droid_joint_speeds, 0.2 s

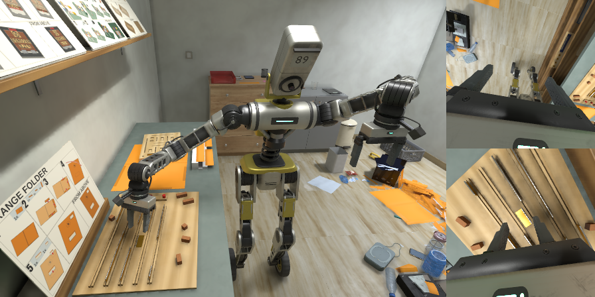R joints -2 57 24 86 -128 90 6, 378 -597 929, 25 -11 -96, -39 -92 0, 51. L joints 130 30 -110 81 -56 97 -133, 464 156 1226, 0 0 -100, 0 -100 0, 110. Torso joints 465. Base. Camera 1037 -364 1603, -87 10 -48, 10 99 2

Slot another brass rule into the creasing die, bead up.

[0.38, -0.09, -0.26, -0.16, -0.34, 0.30, 0.98, 0.38, 0.00, 0.00, 0.00, -0.01, 0.00, 0.01, 0.00, 0.00, -0.003, 0.000, 0.000, 0.00]
